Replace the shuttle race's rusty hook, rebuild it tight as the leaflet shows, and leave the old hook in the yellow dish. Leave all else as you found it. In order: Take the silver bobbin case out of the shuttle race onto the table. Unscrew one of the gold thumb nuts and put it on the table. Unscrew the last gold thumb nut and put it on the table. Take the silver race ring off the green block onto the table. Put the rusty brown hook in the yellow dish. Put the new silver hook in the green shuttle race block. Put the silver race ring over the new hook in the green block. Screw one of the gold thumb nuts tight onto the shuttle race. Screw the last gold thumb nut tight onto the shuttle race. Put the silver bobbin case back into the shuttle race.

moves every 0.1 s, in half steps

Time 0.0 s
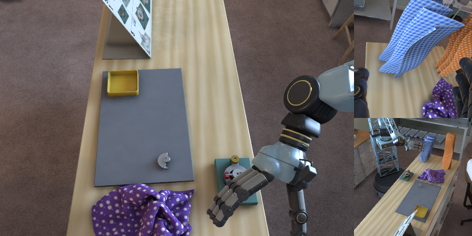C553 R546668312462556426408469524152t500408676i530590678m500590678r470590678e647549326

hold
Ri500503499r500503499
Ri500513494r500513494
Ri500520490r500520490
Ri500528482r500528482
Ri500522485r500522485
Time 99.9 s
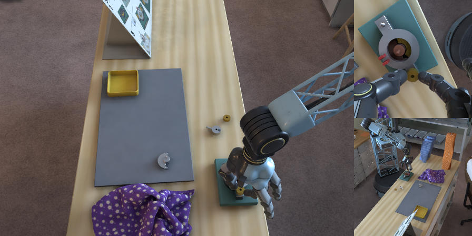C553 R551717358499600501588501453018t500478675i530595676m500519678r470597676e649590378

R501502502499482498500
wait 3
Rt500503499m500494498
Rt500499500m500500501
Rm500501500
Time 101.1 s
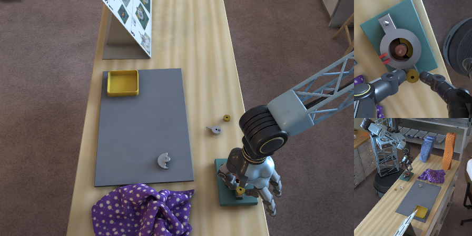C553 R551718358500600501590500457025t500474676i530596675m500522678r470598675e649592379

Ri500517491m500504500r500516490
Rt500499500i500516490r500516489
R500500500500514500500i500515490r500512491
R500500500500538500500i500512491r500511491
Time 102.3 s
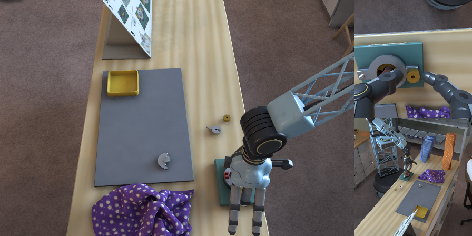C553 R551718358500600501492501400032t500471676i530624658m500526678r470624657e641577364

R500498500500592500500
R500500500500594500500
R500500500500596500500e477474460
R500500500500596500500
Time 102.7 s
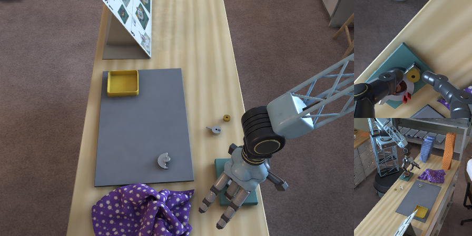C553 R551718358500600501428500430032t500471676i530623658m500526678r470625657e636571355

R501498502500594500500
R500498500500594500500
R499498498500596500500e480482461
R502500499500598500500
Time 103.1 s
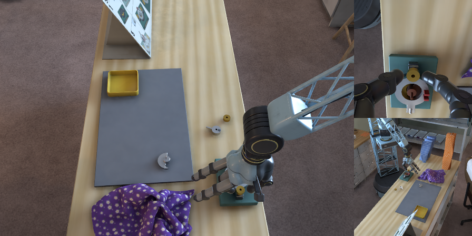C553 R551717358500600501400500505032t500471676i530623658m500526678r470625657e631566346

R501500502500598500500
R500500500500598500500
R500498500500596500500
R502498499500580500500
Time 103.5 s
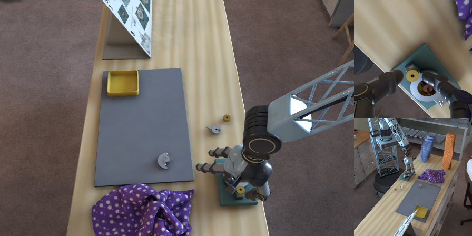C553 R551717358500600500431500572032t500471676i530623658m500526678r470625657e626563336

R500500500500560500500e488496479
R500500500500532500500
hold
hold
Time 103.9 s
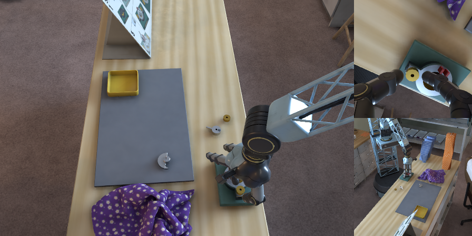C553 R551717358500600500454500589032t500471676i530623658m500526678r470625657e625562333

hold
Rt500501500m500498500
Rt500505500m500495500
Rm500495500
